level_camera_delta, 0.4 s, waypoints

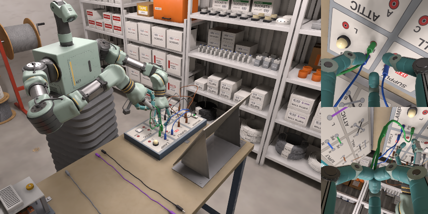R -39 533 911, 59 76 28, -43 0 90, 0, tips 0 -9 134, 7 4 133, -6 4 134. L -6 731 1077, 3 96 -29, -21 29 93, 31, tips 0 22 145, 20 -13 146, -21 -13 146. Base. Camera 841, -1 50 86, 100 1 0

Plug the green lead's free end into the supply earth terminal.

R500501500t500507495i492496493m510494492 L531430505498516500507t500504500i504498500m496498500 B500500500
